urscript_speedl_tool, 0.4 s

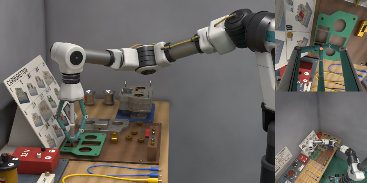R -211 602 1463, 0 100 0, 93 0 -35, 7, tips 0 -9 199, 9 5 199, -10 6 199. Base. Camera 644, 1 28 96, 100 -2 0

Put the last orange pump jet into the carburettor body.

speedl(in_tool([0.028, 0.003, -0.075, 0.00, 0.00, 0.00]), a=5)
rq_move(255)
set_thumb([0.000, 0.007, -0.003])
set_index([-0.008, -0.004, -0.004])
set_middle([0.008, -0.004, -0.003])
set_base([0.000, 0.000, 0.000])
